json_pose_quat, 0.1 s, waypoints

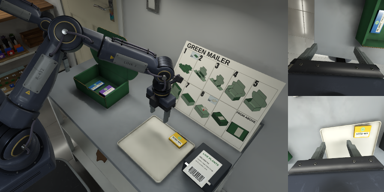R 531 -383 87, -1 0 -100, -5 -100 0, 63. L 407 181 112, 0 0 -100, 10 -99 0, 110. Base. Camera 89 -736 711, 52 52 -68, 71 -70 1
{"right": {"position": [0.531, -0.383, 0.087], "rotation": [0.002, -1.000, 0.023, 0.003], "gripper": 0.063}, "left": {"position": [0.407, 0.181, 0.112], "rotation": [0.002, -0.999, -0.051, 0.001], "gripper": 0.110}, "base": [0.000, 0.000, 0.000]}

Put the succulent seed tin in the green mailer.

{"right": {"position": [0.537, -0.475, 0.074], "rotation": [-0.001, -0.999, 0.042, 0.000]}, "left": {"position": [0.407, 0.182, 0.112], "rotation": [0.002, -0.999, -0.051, -0.003]}, "base": [0.000, 0.000, -0.001]}
